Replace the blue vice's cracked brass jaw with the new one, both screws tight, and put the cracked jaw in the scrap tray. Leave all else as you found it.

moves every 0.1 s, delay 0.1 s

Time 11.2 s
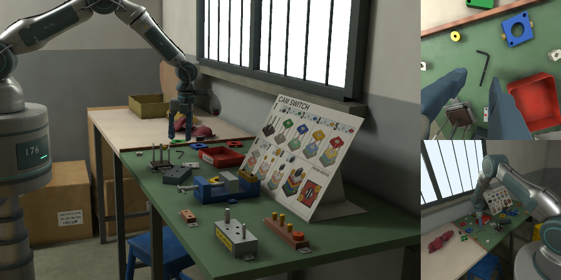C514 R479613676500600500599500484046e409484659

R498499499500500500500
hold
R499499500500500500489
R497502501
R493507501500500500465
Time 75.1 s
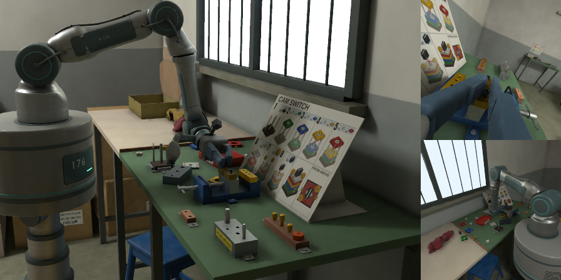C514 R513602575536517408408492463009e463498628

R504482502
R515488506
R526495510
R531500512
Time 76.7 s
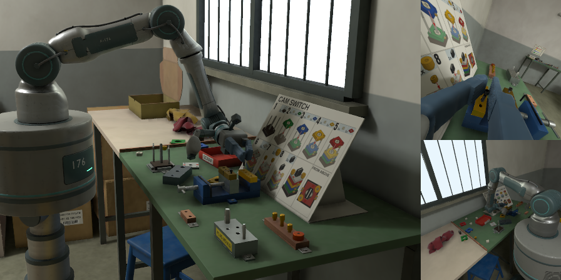C514 R528600581536517408407493463009e465503630

R499501500500500501500
R500504500500499502500
R500505501499499503500
R499504500
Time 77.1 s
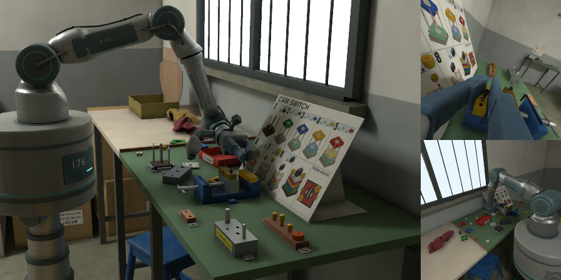C514 R529601582536517408408491462009e465504631

R499503500499500501500
R499502498
R499502497
R499501497
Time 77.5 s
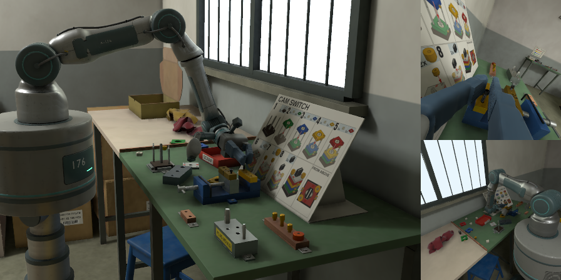C514 R529603581536517408408489462009e466506631

R499502499
R498503500
R498504500
R499505499
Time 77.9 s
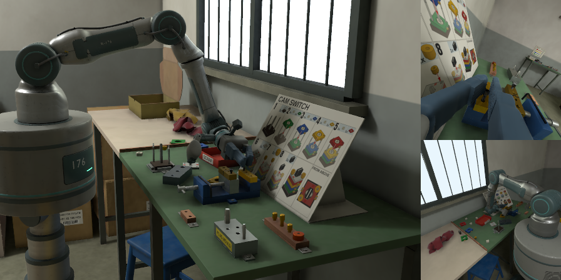C514 R529605581536517408408489462009e466507631

R499506499
R499505500
R499502500
hold
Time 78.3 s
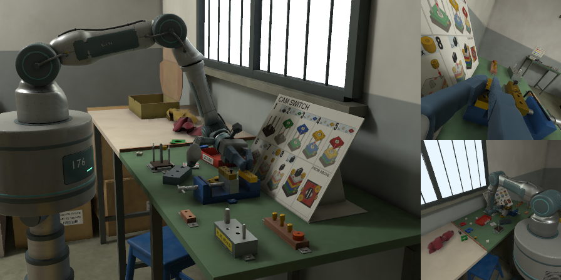C514 R528607581535517408408489463009e467510631

hold
hold
hold
hold
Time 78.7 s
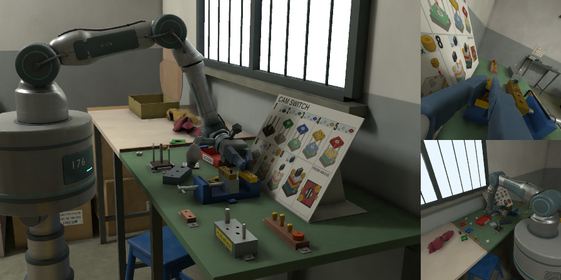C514 R529607581536517408408489462009e467510631

hold
R499499500500500500513
hold
hold
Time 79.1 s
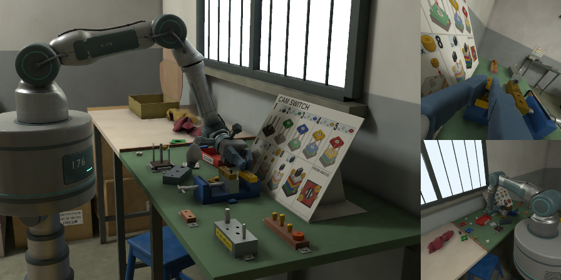C514 R528607581535517408408489462011e467510631

hold
R499497500
R498496499
R497494499
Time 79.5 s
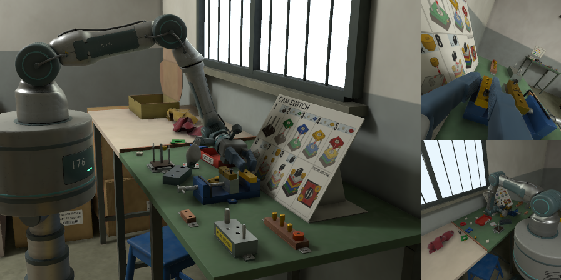C514 R528607581536517408408489462022e466509631

R497489499
R497483498
R496477495
R491478487501500499504
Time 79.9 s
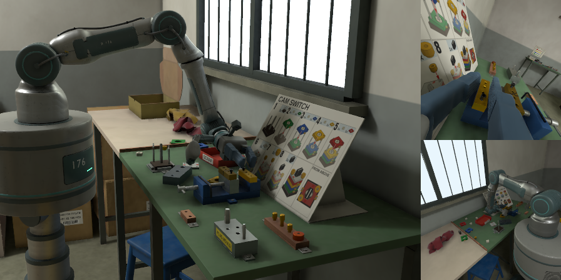C514 R528603581536517408408489462022e465504630

R483485477
R477494469501501498507
R475499465501501498500
R478500469501500498500
